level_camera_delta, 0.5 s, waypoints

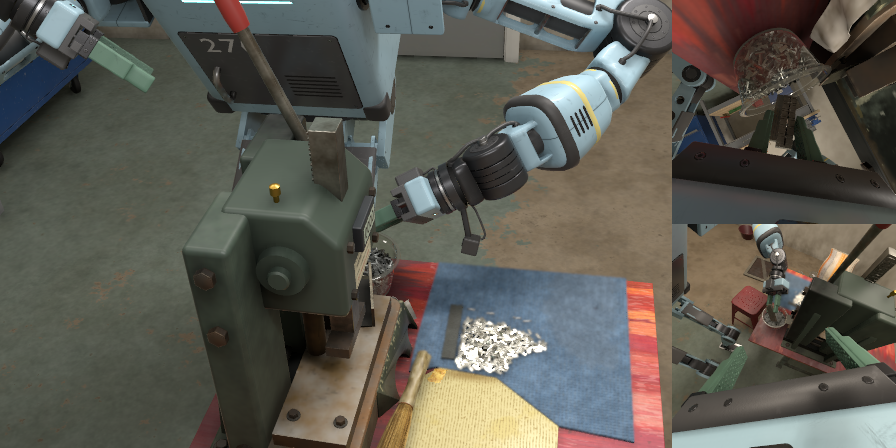R -270 417 909, 74 67 -3, 25 -32 -91, 110. L -22 695 942, -90 43 -2, -27 -61 -74, 30. Camera 786, -5 59 81, 100 8 0

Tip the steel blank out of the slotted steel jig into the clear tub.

R500500500 L499503500535486513487
